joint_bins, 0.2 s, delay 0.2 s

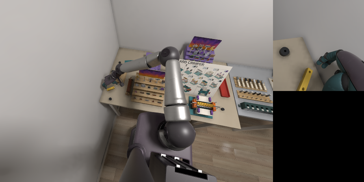R joints -13 80 52 81 -34 24 -71, 381 471 82, 14 8 -99, -53 85 0, 84, tips 15 -3 125, 23 96 126, 6 96 125, -10 40 66, -21 39 59. Torso joints 867. Base. Camera 3 168 880, 42 8 -90, 19 -98 0

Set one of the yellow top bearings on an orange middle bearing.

128 128 128 128 128 128 128 223 128 128 128 128 128 128 128 128 128 128 128 128 128 128 128 128 128 128 128
